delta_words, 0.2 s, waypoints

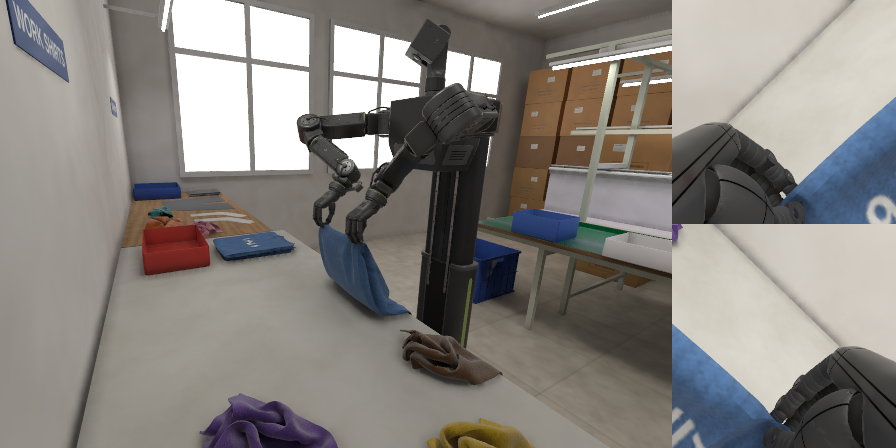R -31 270 1073, 0 100 0, -87 0 -50, 0, tips 14 36 102, 17 49 105, 3 47 105, -11 43 102, -23 45 92. L 65 270 906, 0 100 0, 87 0 49, 0, tips 14 -37 102, 18 -50 106, 3 -48 105, -11 -43 102, -24 -44 92. Base. Camera 514, 1 24 97, 100 -3 0

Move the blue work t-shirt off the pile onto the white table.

R left 35 down 35 near 19 tipaway 0t501514494i500489496m500495498r500500500l500500500 L left 35 down 35 near 19 tipaway 0t501487495i499513495m500506497r500500500l500500500
